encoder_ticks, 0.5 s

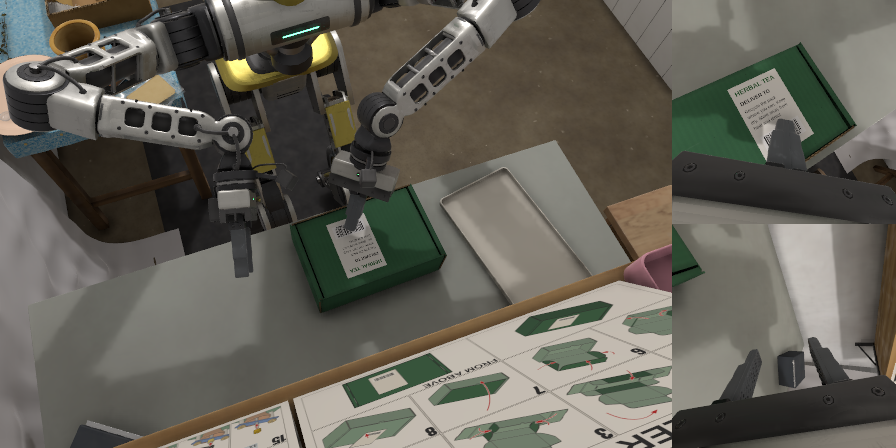R joints 132 52 -124 128 45 -77 -171, 515 -247 993, 86 -25 -44, 42 -12 90, 60. L joints 124 18 -118 108 -91 40 50, 467 -39 905, 43 -39 -82, -68 -73 -1, 0. Torso joints 269. Base. Camera 859 -235 1821, -39 17 -90, 37 93 1
3546,2635,642,3503,2556,1168,101,60,3464,2253,701,3272,1018,2504,2620,0,269,0,0,2048

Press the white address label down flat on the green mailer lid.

3545,2634,642,3500,2556,1169,100,60,3445,2244,679,3293,954,2484,2680,0,269,0,0,2048
